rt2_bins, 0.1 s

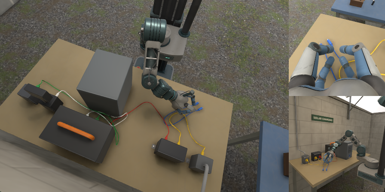R 525 295 77, -9 79 -61, 81 -30 -51, 29, tips 0 -24 157, 24 0 158, 0 24 158, -24 0 157. Base. Camera 937 54 922, -43 -4 -90, -27 96 9

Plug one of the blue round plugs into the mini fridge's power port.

0 121 132 125 129 131 147 208 128 128 128 128 128 128 128 128 128 128 128 128 128 128 128
